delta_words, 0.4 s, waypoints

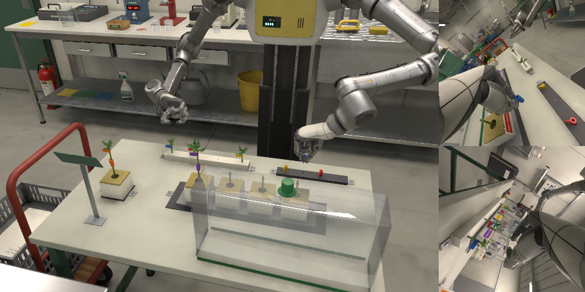R -188 645 1184, -9 14 -99, 99 -5 -10, 10, tips 17 32 122, 18 69 123, 6 47 80, -11 43 71. L 245 643 933, -10 99 4, 96 11 -27, 0, tips 17 -42 134, 18 -56 136, 7 -48 68, -11 -47 60. Base. Camera 776, -1 54 84, 100 3 0

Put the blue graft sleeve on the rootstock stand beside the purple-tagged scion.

R left 5 down 89 away 7 tipaway 0 close 1t500500500i501499500m500500500r500500499 L left 116 up 32 near 36 ccw 13 open 1t501490496i502512495m500500501r500500500 B500500500
